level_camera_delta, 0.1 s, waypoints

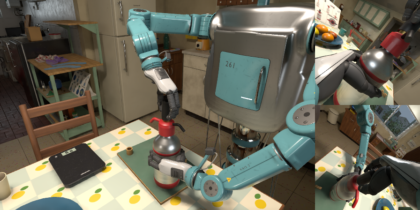R 22 295 581, 0 100 0, 49 0 -87, 41, tips 15 19 124, 24 75 125, 7 75 125. L 21 461 589, -13 17 98, 99 0 13, 88, tips 15 6 124, 21 -98 125, 4 -96 127. Base. Camera 594, -1 42 91, 100 2 0

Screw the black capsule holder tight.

R500501501501432500480t500512500i500488500m500488500 L500500499501500500486t500466501i499527502m500514499 B500500500
